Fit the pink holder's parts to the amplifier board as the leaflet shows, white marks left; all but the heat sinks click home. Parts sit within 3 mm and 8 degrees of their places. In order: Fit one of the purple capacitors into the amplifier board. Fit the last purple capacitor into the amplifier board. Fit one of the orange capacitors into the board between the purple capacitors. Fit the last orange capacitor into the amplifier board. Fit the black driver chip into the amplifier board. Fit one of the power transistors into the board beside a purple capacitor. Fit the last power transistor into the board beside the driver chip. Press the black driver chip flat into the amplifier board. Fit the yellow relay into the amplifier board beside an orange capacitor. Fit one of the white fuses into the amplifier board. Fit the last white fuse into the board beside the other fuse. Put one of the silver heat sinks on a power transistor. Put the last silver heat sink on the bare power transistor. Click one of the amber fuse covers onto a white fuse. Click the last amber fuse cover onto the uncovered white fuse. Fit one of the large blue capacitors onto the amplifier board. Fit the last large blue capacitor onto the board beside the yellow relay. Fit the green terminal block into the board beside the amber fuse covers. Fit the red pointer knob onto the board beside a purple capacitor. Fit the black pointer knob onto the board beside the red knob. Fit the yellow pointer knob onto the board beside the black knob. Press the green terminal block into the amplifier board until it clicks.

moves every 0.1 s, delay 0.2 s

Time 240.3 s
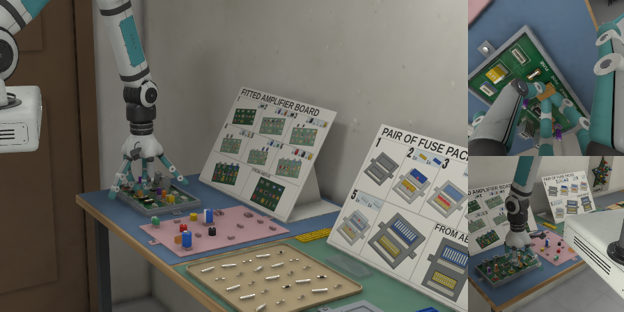C516 R440653714500600500447500585013t500485647i602467638m508511647r492511647l394465635e414498681

R500506500500501500500
R499505499
R499503499t500504499m500497499r499497499
Rt500501500m500499500r500499500l499500500
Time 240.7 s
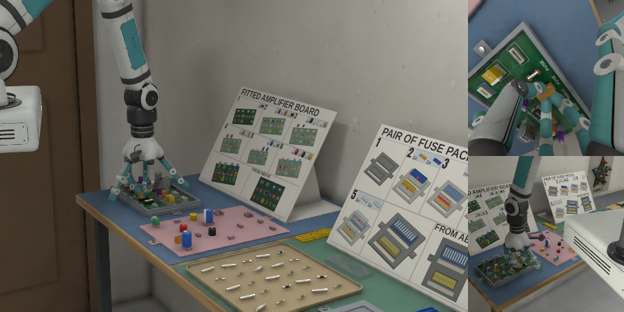C516 R441656715499600500449500586013t500485647i602467638m508511647r492511647l394465635e415500682

Rt500500499m500501500r500501500
Rt500500499r499501500
Rt500499499m501501500r499501500l500500501
Rm501501500r498501500
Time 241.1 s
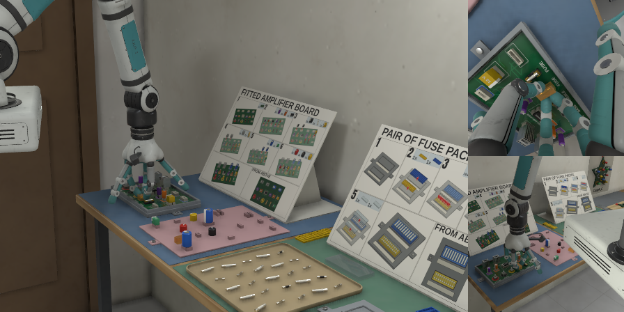C516 R441656715499600500450499586014t500484647i602467638m508512647r493512647l394466636e415500683

Rt500497500m502503500r498503500
Rl501500500
Ri501500500l499499499
Rt500501500i506498496r499501500l495498496
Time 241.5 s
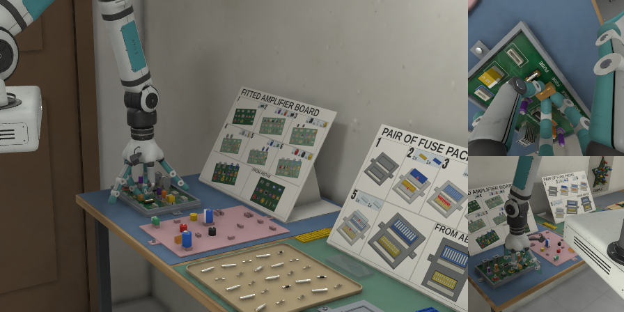C516 R441657715499600500450499586017t500482647i602467638m509513647r491513647l395466636e415500683

R500498498i508498494l496499497
R499493498500500499500i505499496l496499496
R499488499i504499497l496499496
R500489498i504499496
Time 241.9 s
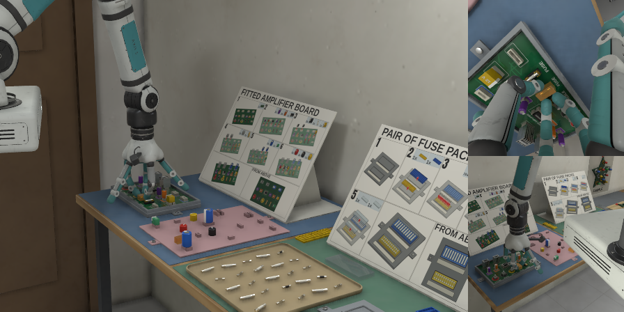C516 R441656715499600500450499586021t500481647i606465635m511515647r490515647l394465635e415500683

R501493496l496499497
R503496493i504499496
R504498491i502499498
R503500492l496499497
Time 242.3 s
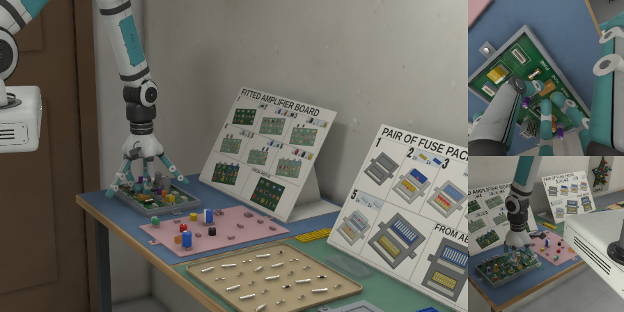C516 R441653714500600500450500586021t500482647i609465633m511515647r490515647l394465635e414497681

R501500494l496499496
R500500496i504499496l496499496
hold
hold
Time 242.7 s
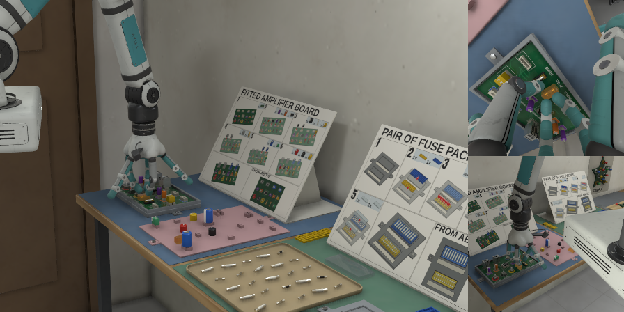C516 R442653711500600500450500586021t500482647i609465633m511515647r490515647l390464632e415497679

hold
R500501499
R500503499
R499505499
